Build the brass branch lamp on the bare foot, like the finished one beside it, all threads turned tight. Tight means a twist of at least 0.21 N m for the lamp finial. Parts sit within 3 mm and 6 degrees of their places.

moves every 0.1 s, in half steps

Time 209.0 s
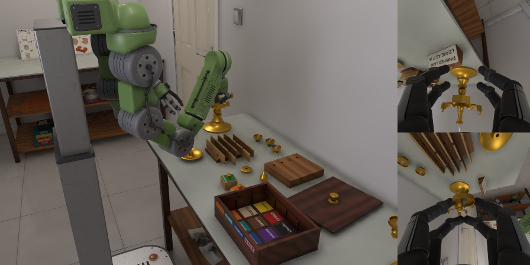C525 R506618583497575566400500496035t518475646i518526646m482507641r482493641e469626502 L461657656564575486517504598053t518535647i518466646m482465646r482535647e411632592

R454502613502480499500 L490506490508508497500
R456504613503480500500 L495504494503504498500
R459504614503480500500 L499498498
R462508614502482499500
R467510615502484499500
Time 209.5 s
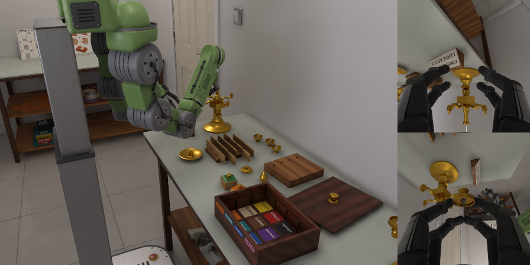C525 R495620614485575565403500478035t518475646i518526646m482507641r482493641e472619520 L460659655566574486521500598053t518535647i518466646m482465646r482535647e410632590

R476514606502484499500
R488516593502488499500
R499516573503490500500
R505516551503494500500
R508512531502496499500
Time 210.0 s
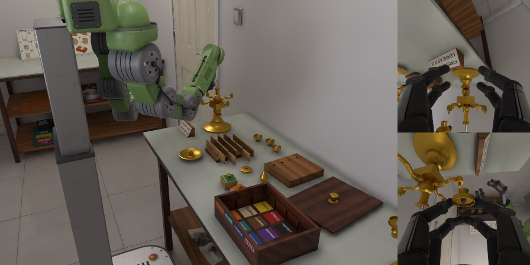C525 R492625637478575563406500467035t518475646i518526646m482507641r482493641e475609535 L460659655566574486521500598053t518535647i518466646m482465646r482535647e410632590

R505506516
R502502506
hold
hold
hold
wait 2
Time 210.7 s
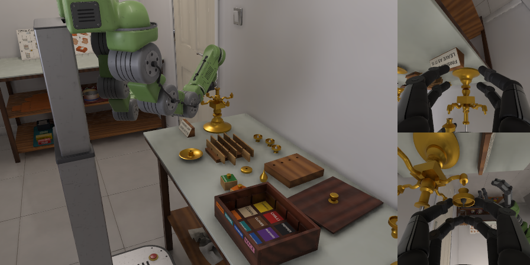C525 R493626640478575563406500466035t518475646i518526646m482507641r482493641e475608536 L460658655566574486521500598053t518535647i518466646m482465646r482535647e410632590

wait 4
R498498494 L501498494
R500498493
hold
hold
hold
R498498497
R500502493
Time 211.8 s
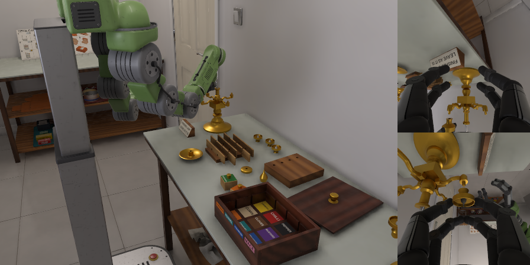C525 R494626639478575563406500466035t518475646i518526646m482507641r482493641e475608536 L460658655566574486521500598053t518535647i518466646m482465646r482535647e410632590

R500506493
R501508494
R499510496
R499510496
R498510497
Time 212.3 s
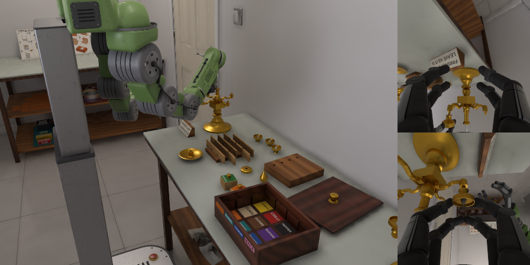C525 R494629638478575563406500466035t518475646i518526646m482507641r482493641e475610535 L460658655566574486521500598053t518535647i518466646m482465646r482535647e410632590

R499510498
R499510498
R499508496
R499508496
hold
